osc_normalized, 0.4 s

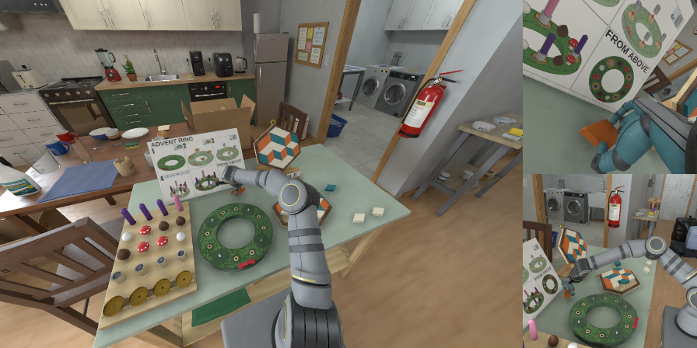R 646 -6 833, 0 0 -100, 86 -50 0, 21, tips 14 16 91, 14 61 92, 6 37 57. Base. Camera 20 126 1449, 72 -30 -63, -38 -93 0

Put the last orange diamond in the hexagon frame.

[-0.384, -0.305, 0.078, 0.019, -0.001, 0.428, 0.85, 0.000, 0.000, 0.000, 0.000, 0.000, 0.000, 0.000, 0.007, -0.019, 0.000, 0.000, 0.000]
